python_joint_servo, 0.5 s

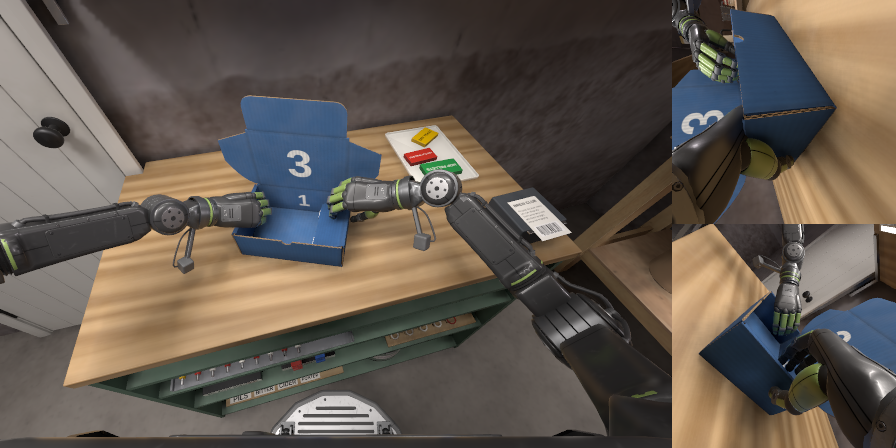R joints 38 28 -40 93 83 -55 -62, 509 -21 67, 32 37 -88, 1 92 39, 32, tips 15 23 124, 21 72 125, 4 70 125, -12 71 121, -27 73 109. L joints 74 58 -102 97 98 -11 -83, 548 201 26, 71 -2 -70, 3 100 0, 5, tips 12 -37 125, 20 -56 124, 4 -58 124, -13 -58 122, -27 -64 109. Torso joints 458. Base. Head 0 52. Camera 95 0 560, 62 0 -78, 0 -100 0
right.servo_j([0.656, 0.486, -0.701, 1.623, 1.449, -0.958, -1.077])
right.gripper.move(0.032)
right.move_thumb(0.015, 0.023, 0.124)
right.move_index(0.021, 0.072, 0.125)
right.move_middle(0.004, 0.070, 0.125)
right.move_ring(-0.012, 0.071, 0.121)
right.move_little(-0.027, 0.073, 0.109)
left.servo_j([1.283, 1.006, -1.781, 1.699, 1.715, -0.187, -1.450])
left.gripper.move(0.005)
left.move_thumb(0.012, -0.037, 0.125)
left.move_index(0.020, -0.056, 0.124)
left.move_middle(0.004, -0.058, 0.124)
left.move_ring(-0.013, -0.058, 0.122)
left.move_little(-0.027, -0.064, 0.109)
torso.move(0.458)
base.move(0.000, 0.000, 0.000)
head.move(-0.001, 0.902)

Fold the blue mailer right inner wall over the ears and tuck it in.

right.servo_j([0.741, 0.455, -0.818, 1.649, 1.178, -1.021, -0.832])
right.gripper.move(0.036)
right.move_thumb(0.015, 0.021, 0.124)
right.move_index(0.021, 0.073, 0.125)
right.move_middle(0.004, 0.071, 0.125)
right.move_ring(-0.012, 0.073, 0.121)
right.move_little(-0.027, 0.075, 0.109)
left.servo_j([1.233, 1.002, -1.752, 1.689, 1.757, -0.170, -1.531])
left.gripper.move(0.000)
left.move_thumb(0.017, -0.057, 0.117)
left.move_index(0.020, -0.052, 0.123)
left.move_middle(0.004, -0.057, 0.123)
left.move_ring(-0.012, -0.055, 0.120)
left.move_little(-0.028, -0.064, 0.109)
head.move(0.000, 0.900)
